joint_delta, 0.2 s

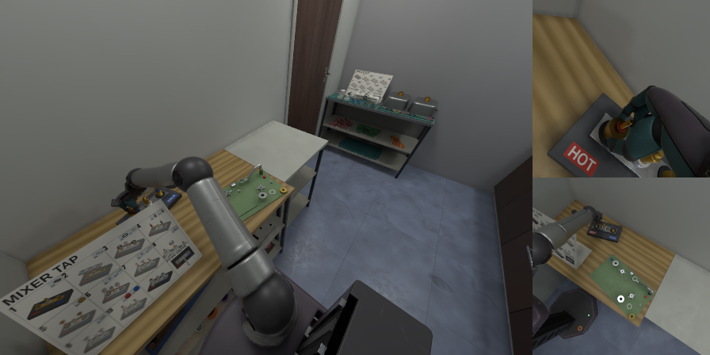R joints 12 65 28 55 -4 31 -30, 774 87 78, -1 8 -100, 89 46 2, 18, tips 16 24 125, 15 68 125, 6 45 70, -10 41 63, -21 40 56. Torso joints 685. Base. Camera -3 89 756, 46 -56 -68, -77 -64 0

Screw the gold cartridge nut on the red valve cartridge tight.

R499500499500500501502506t500496500i500505500r500500500l500500500 B500500500
